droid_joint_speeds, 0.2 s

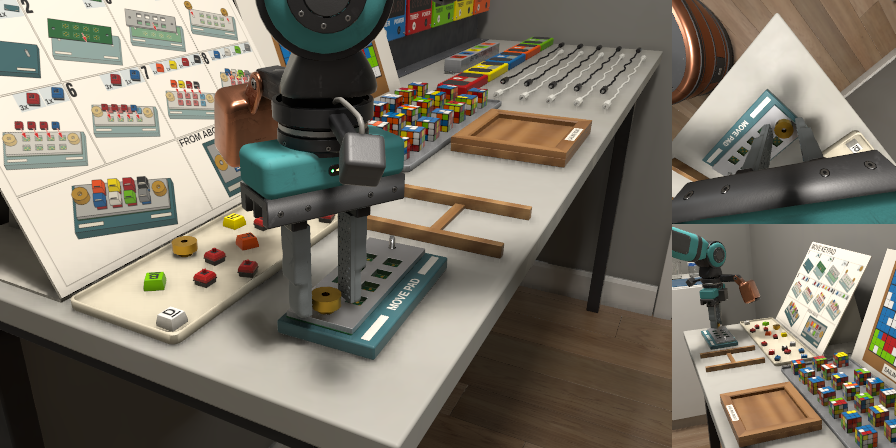R joints -60 7 104 0 68 65, 391 562 39, 0 0 -100, 10 99 0, 32. Camera 20 819 293, 74 -54 -40, -59 -81 -1

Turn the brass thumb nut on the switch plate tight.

[-0.01, 0.01, -0.01, 0.00, 0.02, -2.03, 0.71]
